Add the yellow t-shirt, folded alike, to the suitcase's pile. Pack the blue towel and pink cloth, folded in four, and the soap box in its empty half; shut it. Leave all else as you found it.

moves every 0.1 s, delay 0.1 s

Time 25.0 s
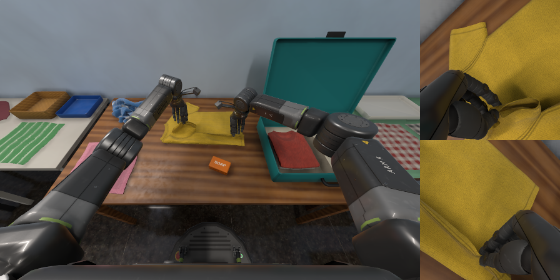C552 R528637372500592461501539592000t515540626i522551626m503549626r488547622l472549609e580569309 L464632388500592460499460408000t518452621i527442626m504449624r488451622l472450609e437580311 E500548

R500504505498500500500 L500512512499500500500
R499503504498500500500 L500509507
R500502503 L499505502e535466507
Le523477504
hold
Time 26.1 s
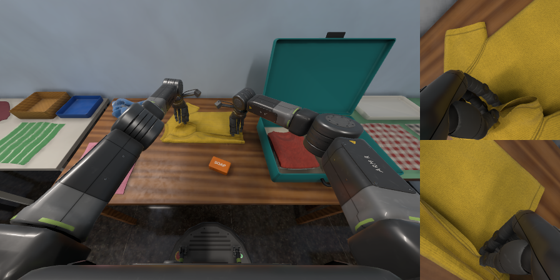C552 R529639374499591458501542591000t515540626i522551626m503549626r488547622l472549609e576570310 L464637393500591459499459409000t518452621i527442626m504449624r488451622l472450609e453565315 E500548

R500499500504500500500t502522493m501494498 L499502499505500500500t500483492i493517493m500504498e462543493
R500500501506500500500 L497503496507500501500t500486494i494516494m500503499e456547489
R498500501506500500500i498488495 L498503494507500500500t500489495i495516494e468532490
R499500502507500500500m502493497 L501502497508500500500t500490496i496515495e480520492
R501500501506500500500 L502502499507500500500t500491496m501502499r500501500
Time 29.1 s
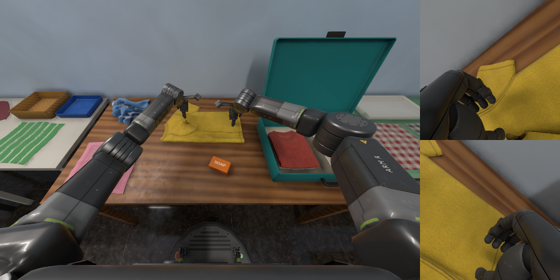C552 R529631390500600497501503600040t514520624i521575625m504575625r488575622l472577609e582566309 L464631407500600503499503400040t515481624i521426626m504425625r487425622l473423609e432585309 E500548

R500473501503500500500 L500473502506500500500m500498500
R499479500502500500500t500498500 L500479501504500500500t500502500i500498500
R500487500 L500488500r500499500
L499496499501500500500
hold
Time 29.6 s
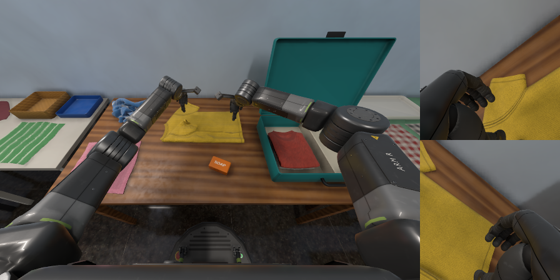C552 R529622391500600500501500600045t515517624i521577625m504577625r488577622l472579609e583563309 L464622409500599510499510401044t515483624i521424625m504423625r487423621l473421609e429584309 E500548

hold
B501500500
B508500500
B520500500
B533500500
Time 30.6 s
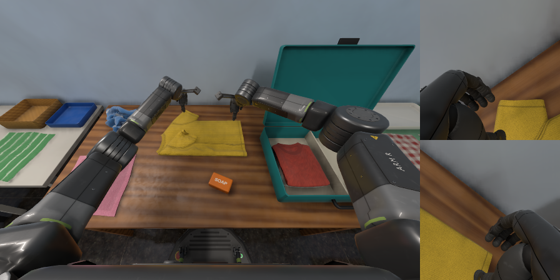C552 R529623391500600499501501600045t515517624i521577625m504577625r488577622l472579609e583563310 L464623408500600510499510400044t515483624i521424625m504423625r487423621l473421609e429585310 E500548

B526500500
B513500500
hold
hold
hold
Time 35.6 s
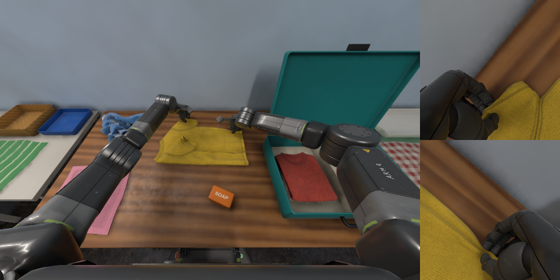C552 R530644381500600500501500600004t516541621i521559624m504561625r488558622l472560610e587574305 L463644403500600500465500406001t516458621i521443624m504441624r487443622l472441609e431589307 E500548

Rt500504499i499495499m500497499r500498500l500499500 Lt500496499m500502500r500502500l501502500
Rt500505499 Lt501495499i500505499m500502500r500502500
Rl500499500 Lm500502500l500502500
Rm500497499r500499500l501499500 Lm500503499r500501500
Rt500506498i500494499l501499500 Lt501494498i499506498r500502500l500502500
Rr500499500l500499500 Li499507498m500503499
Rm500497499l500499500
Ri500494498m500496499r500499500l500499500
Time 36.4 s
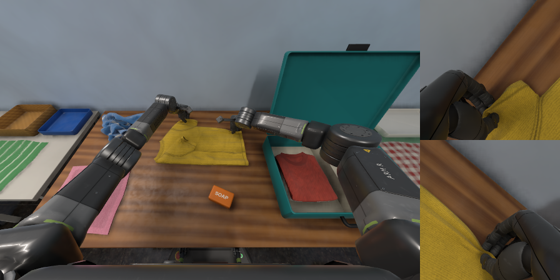C552 R530644381500600500501500600003t516541622i521558625m504559625r488554622l472556610e587574305 L463644403500600500465500406000t516457622i521443625m504445624r487448622l472446609e431589307 E500548

Rt500507498 Lt501493498r500501500l500501500
Ri500494498r500499500l500499500
hold
Rt500508497i500493498m500496499r500499500l500499500 Lm500502499
Li500508497
Lt501493497
Ri499493498r500499500l500499500
hold
Rm501496499
hold
R500500499 L500499499i499507498
R500498499t500509497m500496498 L500496498
R500497498 L500492497501499500500
R500495498 L500489496
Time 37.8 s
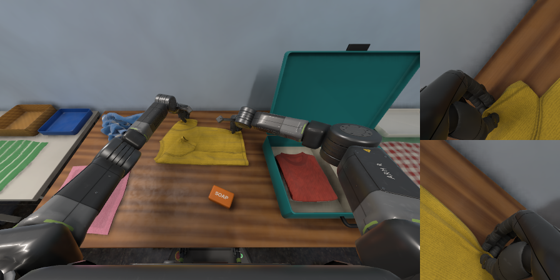C552 R530643381500600500501500600002t516541623i521558625m504557625r488553622l472555610e587573305 L463643402500600500466500406000t516457622i521444625m504445624r488448622l472446609e430590306 E500548

R500493498i500492498r500499500 L500487496501498500500
R500491498l500499500 L499485495501498500500
R500491498501500500500m500496499 L499485494501497500500
R500491497 L500485492501497499500
R500492497501500500500t500509497m500496499r500499500 L500484492501497499500
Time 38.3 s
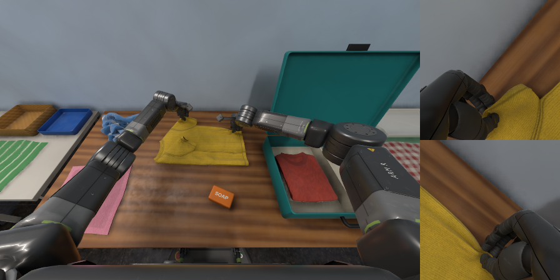C552 R530640380500600501501499600001t516541623i521557626m504557625r488552622l472554609e589572305 L463636400501600502470502405000t516457622i521444625m504445624r488448622l472446609e425591304 E500548

R499492497i499492497m500496498l500499500 L500484490501497499500e488501496
R499492496501500500500t501510497 L500483489502496500500e487501495
R500491495502500500500 L500483486502495500500
R500491494m501496499 L500482484503495499500
R500490493503500500500 L500482481504494499500
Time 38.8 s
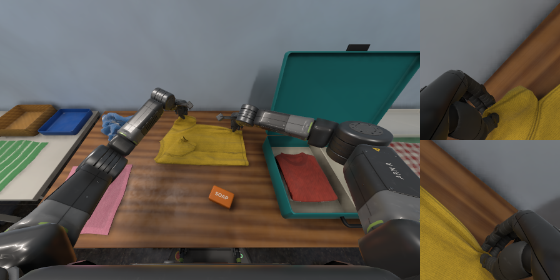C552 R530637379500600503501497600000t516541623i521557626m504556625r488551622l472553609e591571304 L463629395501600505476505403000t516457622i521444625m504445624r488448622l472446609e419593301 E500548

R500490492503500500500r500499500 L500481478504494499500
R500491491504500500500t500510496i499491497m500496498 L501482475504493499500
R501492491504500500500l500499500 L500482473505493499500
R501494490504500500500 L500486472505492499500
R500495489504500500500i500491497m500496498 L500489471505492499500
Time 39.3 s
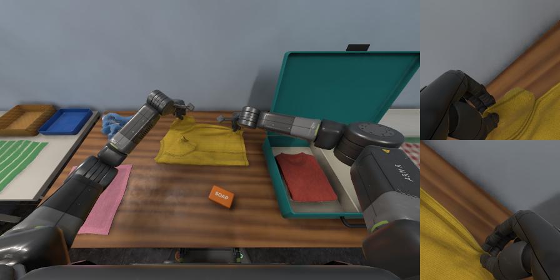C552 R530633375500600510501490600000t516541623i520557626m504556625r488550622l472552610e595570302 L463621383502599515489515402000t516457622i521444625m504445624r488448622l472446609e411598295 E500548

R500497489504500500500 L501493472504493500500
R501498489504500500500 L501497473504493500500
R500499489503500500500 L501500474504493500500
R500500489503500500500 L501504474505492500500e494511486
R500501489503500500500 L501505474505493500500
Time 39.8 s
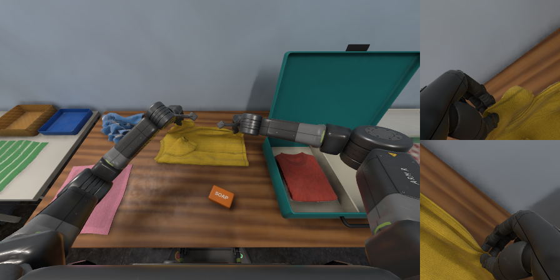C552 R530633371500599515501485599000t516541623i521557626m504556625r488550622l472552609e598571300 L464621371500597523502523403000t516457622i521444625m504445624r488448622l472446609e407604287 E500548

R501502489503500500500 L500506474504493500500
R500501489503500500500 L500507475503493501500
R500501489503500500500 L501508476503494501500
R501502490 L501508478503494501500
R501503490502500500500 L500508479503495500500
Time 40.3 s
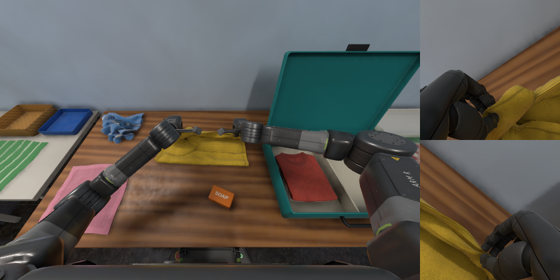C552 R531634366500598519501481598000t516541623i521557626m504556625r488550622l472552609e600573298 L463624361497596528511528405000t515457622i521444625m504445624r488448622l472446609e406610280 E500548

R500504491 L500510481503495500500
R499504491502500500500 L500511482502496500500
R500505492 L500512483502496501500
R500505492502500500500 L501512484502496501500
R500505493e500497501 L501512485
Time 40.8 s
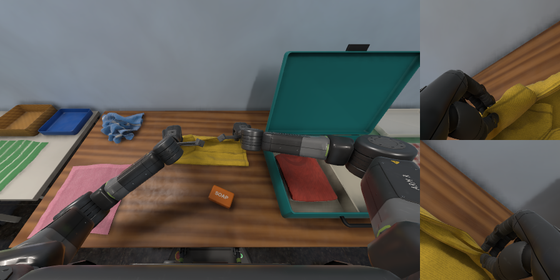C552 R531637362500597523501477597000t516541623i521557626m504556625r488550622l472552609e601575296 L464630352494595531518532407000t515457622i521444625m504445624r488448622l472446609e406615273 E500548

R499505494e498489505 L501511487501497500500
R499504495501500500500t500511496e496480510 L499510488501497500500
R499504495e494477511 L500510489501498500500
R500503495e492475512 L500509490501499501500
R500502496e492478510 L500507493501499501500
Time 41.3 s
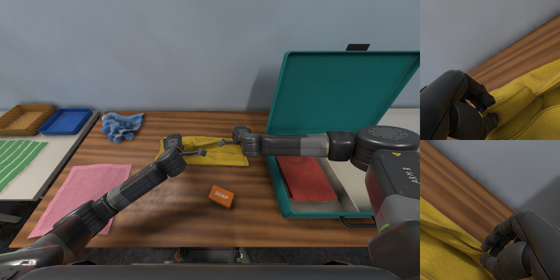C552 R530639361500597524501476597000t516541623i521557626m504556625r488550622l472552609e599567300 L464635347492594533521534408000t515457622i521444625m504445624r488448622l472446609e406617269 E500548

R501502497500500499500e495487506 L500504495501499500500
Re497495503
L500499499
hold
hold
R500498499
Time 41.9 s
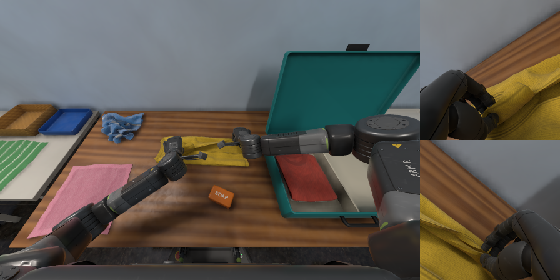C552 R531640360501597524501476597000t516541623i521557626m504556625r488550622l472552609e598563302 L464636346492594533522534409000t515457622i521444625m504445624r488448622l472446609e406618267 E500548

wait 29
R500499499 L500500499t501493498m500502500
R500499499499500500500t500507498i499494498m500498499r500502500l500502500 L500501498499500500500t501497499i500504498m501500500r500498500l500498500
R500500498498500500500t499498500i500500499m500502500r500507500l500506500 L500502497498500500500t500504501i500499499m500497501r500494500l500494500
R500499498498500500500t499494501i500501499m500503500r500508500l500506500 L500501497497500499500t500508502i500497500m500495501r500492500
R500499497497500500500t499489501i500507500m500508500r500507499l500511500 L499501496t500513502i500492501m500492501r500492500l500491500
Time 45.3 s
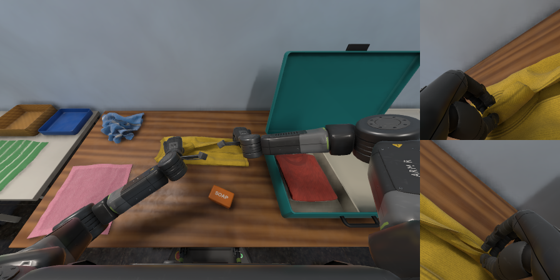C552 R531640360501598522501478598002t516540623i521557625m504557625r488554622l472556609e598563302 L464637346492595532522533408001t515459623i521443624m504443625r488444621l472442609e406618267 E500548

R500499497t499494501i500503500m500503500r500504500l500506500 L499501496498500499500t500507502i500496501m500496501l500495500
R500499497497500500500t500493500i500506500m500506500r500508500l500507500 L499501495497500499500t500507500i500495500m500495500r500494500l500493500
R500500496497500500500t500498500i500502500m500502500r500505501l501503500 L500500495496500499500t500502500i500498500m500498500r500497500l500497500
R500499496497500500500t500495500i500505500m500505500r500506500l501506500 L501500494496500499500t500504500i500496500m500496500r500495500l500495500
R500500495497500500500t500497500i500502500m500502500r500502500l500503500 L501500494496500499500t500502500i500498500m500498500r500498500l500498500
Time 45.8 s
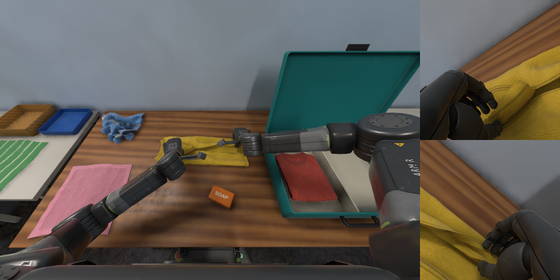C552 R531640358500599517501483599020t515530624i521564625m504565625r488565622l473567610e598562302 L463638344494596526522527406021t515471624i521435625m504435625r487435621l472433609e406618267 E500548

R500499494497500500500t500496500i500504500m500504500r500504500l500504500 L500500493496501499500t500504500i500496500m500496500r500497500l500496500e497498502
R499499493497500500500m500502500r500502500 L500500492496501499500t500502500i500498500m500498500l500498500e497497502
R499499492497500500500t500497500i500503500m500503500r500503500l500503500 L500500491495501499500t500503500i500497500m500497500r500497500l500497500
R500499492497500500500t500497500i500502500r500502500 L501500490494501499500
R501499491497500500500i500502500m500502500r500502500l500502500 L501499489494502499500t500503500i500498500m500498500r500498500l500498500
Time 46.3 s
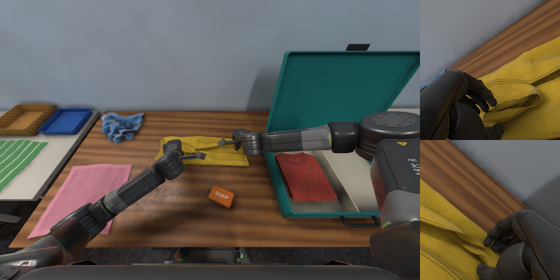C552 R530640355500599512501488599028t515525624i521569625m504569625r488569622l472571610e599561302 L464638340496598519522520404028t515475624i521431625m504431625r487431622l472429609e405617267 E500548

R500499491497500500500t500498500i500502500r500502500l500502500 L501499489495502499500i500498500m500498500r500498500l500498500
R500499491496500500500 L501499489495502499500
R500498491496500500500i500501500m500501500 L501499489495502499500t500501500
R500497491496500500500r500501500 L501498488494503499500t500501500
R500497489496500500500t501499500i500501500m500501500l500501500 L501497487494503499500t500501500i500499500m500499500r500499500l500499500
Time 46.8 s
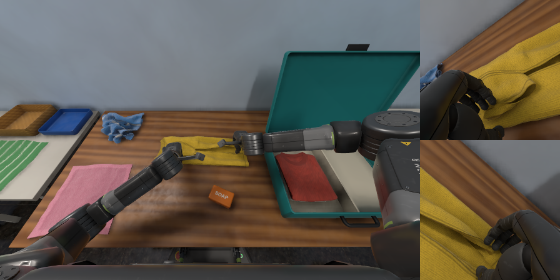C552 R531640351500600506501494600033t514523624i521571625m504571625r488571622l472573610e599560302 L464638334498600510518510402033t515477624i521429625m504429626r487428622l472427609e405617267 E500548

R500497489497500500500 L501497488495504499500t500501500
R500497490498500500500t500498500i500501500m500501500r500501500l500501500 L501496489496504499500t500501500
R500495491498500500500t500499500 L500495492497504499500
R500493492t500499500i500501500m500501500r500501500l500501500 L499493494498503500500t500501500i500499500m500499500r500499500l500499500
R500489493499500500500 L498490495498504500500
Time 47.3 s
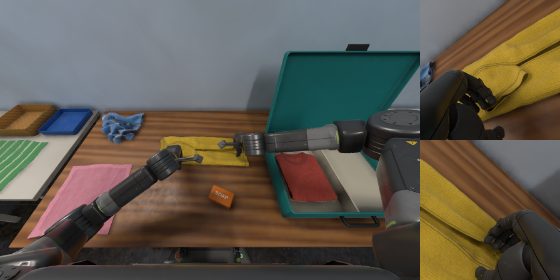C552 R531639347500600502501498600035t515522624i521572625m504572625r488573622l472574610e601558301 L465637330500600503512503401035t515478624i521428625m504428626r487428622l472426609e403616266 E500548

R500485493t500499500i500501500m500501500r500501500l500501500 L496486496498504500500t500501500r500499500l500499500
R500479493499500500500 L495481496499504499500t500501500
R501476494t500499500i500501500m501501500r500501500l500501500 L494477496499504500500t500502500i500499500m500499500r500499500l500499500
R502471494t500499500 L493474496499504500500
R502469494t500498500i500501500m500501500r500501500l500502500e506480496 L492471498499505500500i500499500m500499500r500499500l501498500e491487512
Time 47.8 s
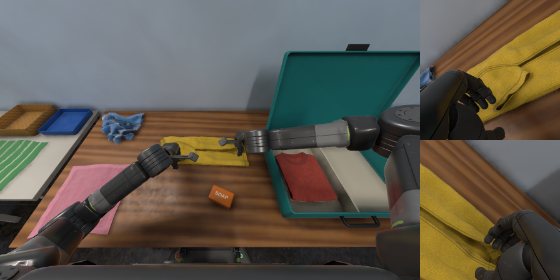C552 R531630344500600501501499600038t515521624i521574625m504573625r488574622l472576610e603553299 L463629328500600501506501400038t515480624i521427626m504427626r487426622l472424609e400613269 E500548

R502466495e506477495 L491469498499505500500
R501467496 L491470499500505500500l500499500
R501477497 L494479499500503500500
L497490499
hold
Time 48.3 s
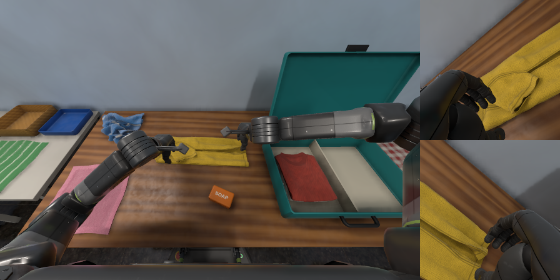C551 R532617342500600500501500600040t515519624i521574625m504574625r488575622l472577610e605546298 L459618328500600500499500400039t515480624i521426626m504426626r487425622l472423609e397609273 E500548

R500499500
hold
hold
L500499501500503500500
L500499504500506500500
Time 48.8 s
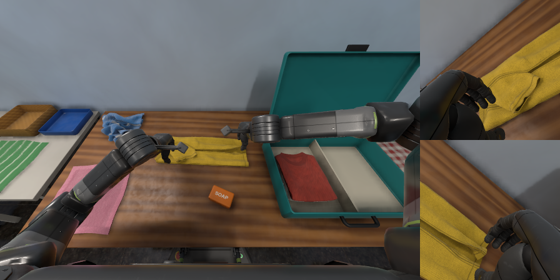C551 R532617342500600500501500600040t515519624i521574625m504574625r488575622l472577610e605546298 L459617328500600500498500400039t515480624i521426626m504426626r487425622l472423609e397608273 E500548

L501499506500508500500
L501499508500509500500
L501499508500511500500
L501499509500512500500
L501499510500513500500
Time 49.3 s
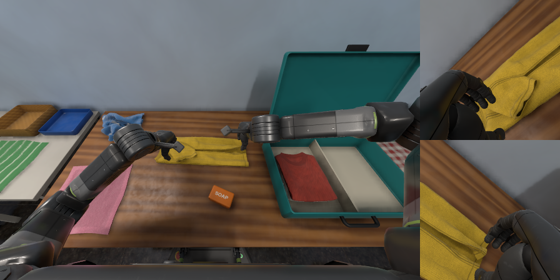C551 R532617342500600500501500600040t515519624i521574625m504574625r488575622l472577610e605546298 L460617332500600500479500402039t515480624i521426626m504426626r487425622l472423609e394606274 E500548

L502499511501514500500l500501500
L502499513501516500500
L502499513500517500500
L502499514500518499500
L502499514500518499500t500499500m500501500r500501500
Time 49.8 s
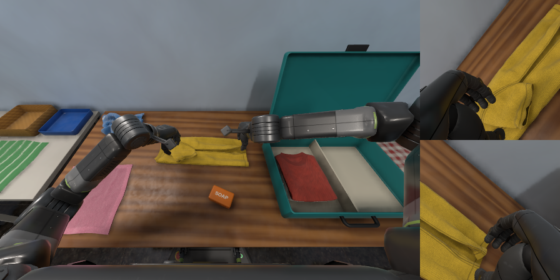C552 R532617342500600500501500600040t515519624i521574625m504574625r488575622l472577610e605546297 L461617339500600500453500411039t515480624i521426626m504426626r487425622l472424609e392603275 E500548

L502498515501519500500
L502498515501519500500
L503499515500519500500
L503499515500519500500i500501500l500501500
L503499515500520500500
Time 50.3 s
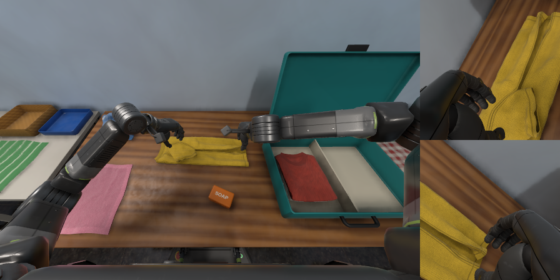C552 R532617342500600500501500600040t515519624i521574625m504574625r488575622l472577610e605546297 L462617346500600500430500428038t515480624i521426626m504427626r487426622l472424609e393599280 E500548

L502499515500520499500
L502499514500519500500
L502499514501518500500
L503498513501518500500
L502499513500517500500
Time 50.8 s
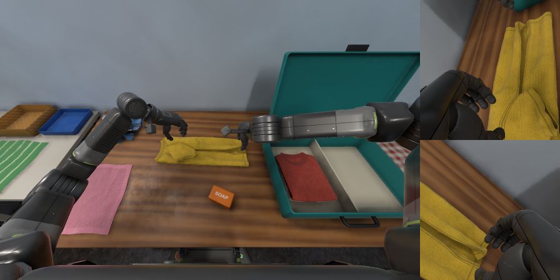C552 R532617342500600500501500600040t515519624i521574625m504574625r488575622l472577610e605546297 L463617353500600500411500454038t515480624i521427625m504427626r487426622l472425609e396596287 E500548

L502499512500516500500
L502499512500515500500i500501500m500501500r500501500
L501499511500514500500t500499500
L501499510500513500500
L501499508501512500500
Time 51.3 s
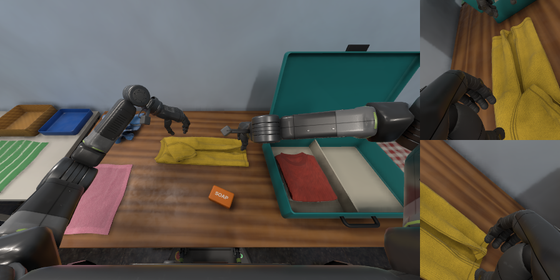C552 R532617342500600500501500600040t515519624i521574625m504574625r488575622l472577610e605546297 L464617359500600500403500477036t515479624i521428625m504428626r487427622l472425609e402592294 E500548

L501499508501511500500
L501499506500510500500
L501498505500508500500
L501498503
hold
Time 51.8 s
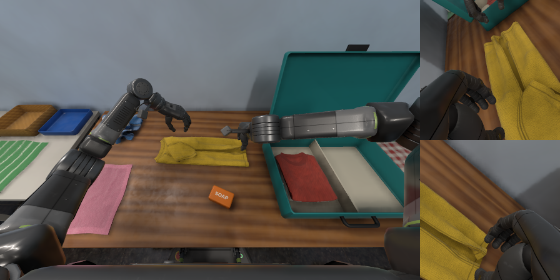C552 R532617342500600500501500600040t515519624i521574625m504574625r488575622l472577610e605546297 L464617362500600500400500492036t515479624i521428625m504428626r487427622l472425609e406590298 E500548

hold
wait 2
R499500498499501501500
R498501496497501503500
R496503493495502504500
R494505491493503506500
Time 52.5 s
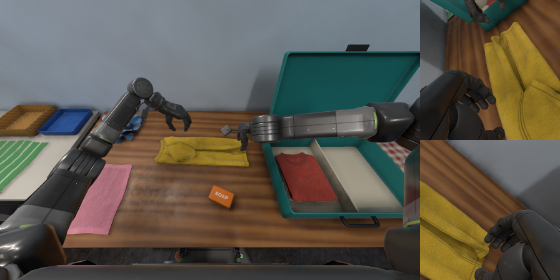C552 R531618341497600497502503600040t515519624i521574625m504574625r488575622l472577610e606546297 L464617362500600500400500492036t515479624i521428625m504428626r487427622l472425609e407590298 E500548

R491507489491505508500
R489508486488506510500
R487508483486507512500
R484506481485508514500e502505499
R482505480483510516500e502506499
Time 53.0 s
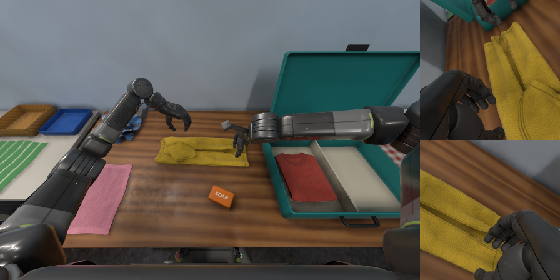C552 R523622332476594476511527596040t515519624i521574625m504574625r488575622l472577610e606549297 L464617362500600500400500492036t515479624i521428625m504428626r487427622l472425609e406590298 E500548

R479503479481512518500e501507499
R477500479479514519500
R474496479477515520500
R473493480475517522500e501513498
R471488483474519523500e503512497
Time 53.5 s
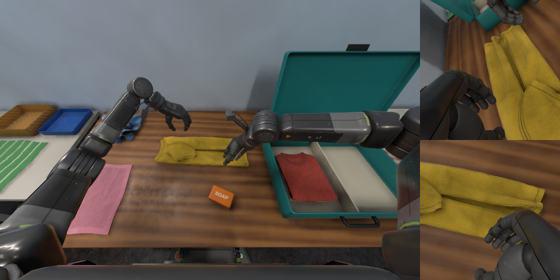C552 R510620322439567457517564575040t515519624i521574625m504574625r488575622l472577610e607554296 L464617362500600500400500492036t515479624i521428625m504428626r487427622l472425609e406590298 E500548

R471482487472521524500e504512496
R471477493471523525500e503514496
R473473499469525526500e504515495
R475470506468527526500e503516495
R480467514466528525500e503515495
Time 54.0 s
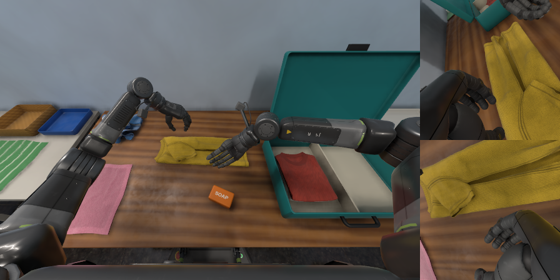C552 R496608321408518466506594533040t515519624i521574625m504574625r488575622l472577610e609560294 L464617362500600500400500492036t515479624i521428625m504428626r487427622l472425609e406590298 E500548

R485466521465529525500e503515494
R491467528464529526500e504515493
R496468533463530526500e503516493
R502470537462530526500e504516492
R508472538461529526500e504515492
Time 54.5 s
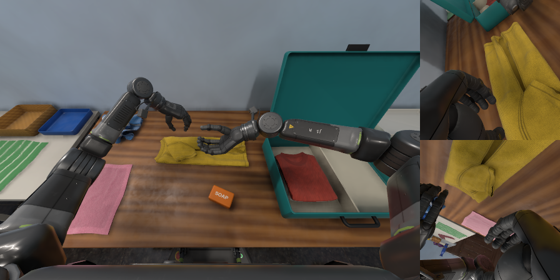C552 R492591337406471519467592480040t515519624i521574625m504574625r488575622l472577610e610567291 L464617362500600500400500492036t515479624i521428625m504428626r487427622l472425609e406590298 E500548

R513475538461528526500e504514492
R516480535461526525500e503514492
R518484532460524524500e503514491
R520490528460523524500e503514491
R522497525460522523500
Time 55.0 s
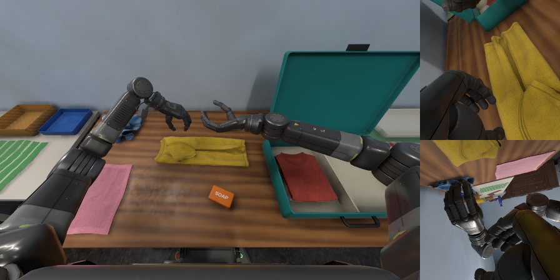C552 R501582357441471575422545457040t515519624i521574625m504574625r488575622l472577610e612573287 L464617362500600500400500492036t515479624i521428625m504428626r487427622l472425609e406590298 E500548

R525506524460522521500
R528513523460522518500
R531521519461522515500e504509491
R533529515461522511500e504510490
R535536508461522508500e503511489
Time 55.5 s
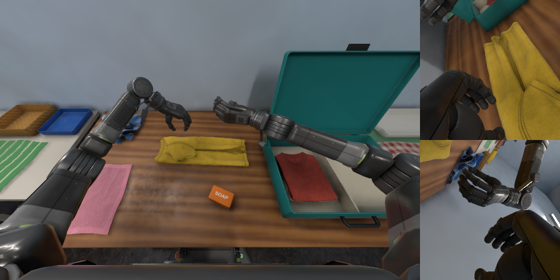C552 R517591368477518596403495478040t515519624i521574625m504574625r488575622l472577610e614578282 L464617362500600500400500492036t515479624i521428625m504428626r487427622l472425609e406590298 E500548

R534539500460520506500e503510489
R531539491462517505500e504509490
R526538483463514504500e504508491
R522535476465511503500e503507491
R517529471466509503500e502506492
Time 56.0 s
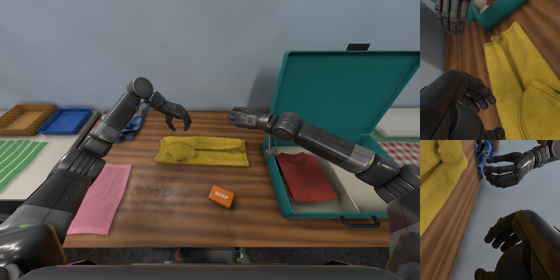C552 R533614361498576565402484515040t515519624i521574625m504574625r488575622l472577610e616582277 L464617362500600500400500492036t515479624i521428625m504428626r487427622l472425609e406590298 E500548

R514524467468506503500e502506492
R511519466471504502500e502505493
R508515466474502502500e502504494
R506510467476501502500e502503495
R505507469479500502500e501504495
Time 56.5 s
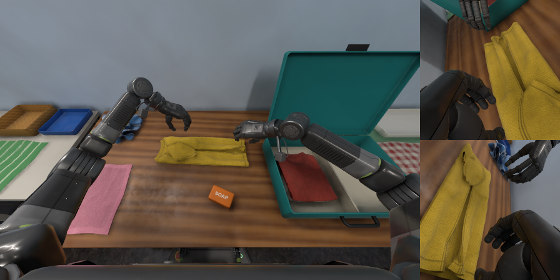C552 R537623345497596529404489526040t515519624i521574625m504574625r488575622l472577610e617584273 L464617362500600500400500492036t515479624i521428625m504428626r487427622l472425609e406590298 E500548

R504503473482500502500e501503496
R503502476485499502500e501502497
R502500481488499502500e500502498
R501499485490499501500
R501499489493499500500
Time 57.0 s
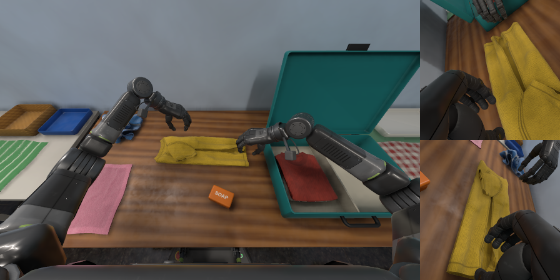C552 R538624333493600504404493527040t515519624i521574625m504574625r488575622l472577610e618586271 L464617362500600500400500492036t515479624i521428625m504428626r487427622l472425609e406590298 E500548

R500499493
R500499497499500500500
hold
hold
R499500499 L505499499
R499501499 L511499499
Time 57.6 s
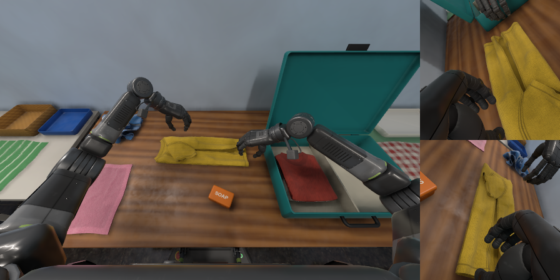C552 R539624332493600502404493527040t515519624i521574625m504574625r488575622l472577610e618585271 L464617362500600500400500492036t515479624i521428625m504428626r487427622l472425609e407590298 E500548

R499502499 L516499499
R500503500 L518499499
R500503500 L520500499
R499504499 L522500499i500499500m500499500
R499504499 L525500499
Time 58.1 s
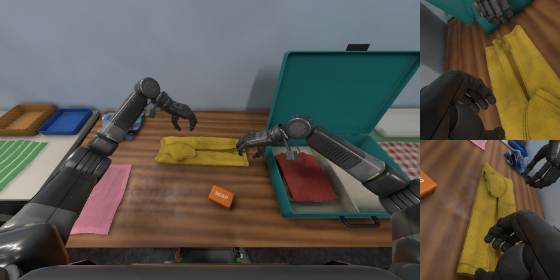C552 R539626332493600502404493527040t515519624i521574625m504574625r488575622l472577610e618586271 L473617362500600500400500492036t515479624i521428625m504428626r487427622l472425609e412590300 E500548

R499505499l500499500 L526500499
R500505500 L528501499500500501500
R499505499 L529501499t500501500r500499500
R499505499t500501500 L530502499
R499506499 L530502499
